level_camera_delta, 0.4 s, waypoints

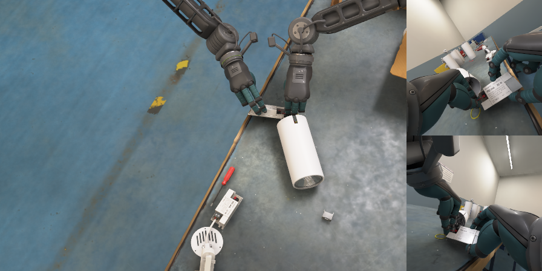R 55 1318 826, 45 67 -59, -3 -65 -76, 34, tips 15 22 124, 24 71 125, 7 71 125, -10 43 56. L 133 1325 804, -7 95 -29, 11 30 95, 0, tips 15 -41 125, 18 -50 125, 6 -45 64, -10 -43 57. Base. Camera 1352, -7 87 49, 100 8 0

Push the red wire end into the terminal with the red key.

R508500499500500500485t504534489i498483496m499485495r500499500 L496498503t501483495i501513495m500500499r500501499 B500500500
